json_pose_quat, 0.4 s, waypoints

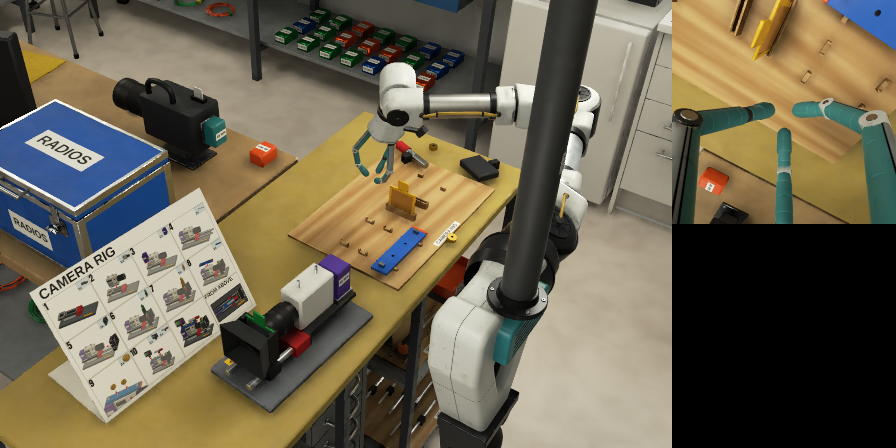R 543 -502 155, 23 -10 -97, 3 99 -10, 21, tips 0 -17 199, 14 8 199, -15 9 199. Base. Camera -286 839 1300, 44 -63 -64, -82 -58 1
{"arm": {"position": [0.543, -0.502, 0.155], "rotation": [0.116, 0.011, 0.992, -0.050], "gripper": 0.021, "thumb": [0.000, -0.017, 0.199], "index": [0.014, 0.008, 0.199], "middle": [-0.015, 0.009, 0.199]}, "base": [0.000, 0.000, 0.000]}

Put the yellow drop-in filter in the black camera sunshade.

{"arm": {"position": [0.498, -0.565, 0.148], "rotation": [0.001, 0.008, 1.000, 0.018]}}
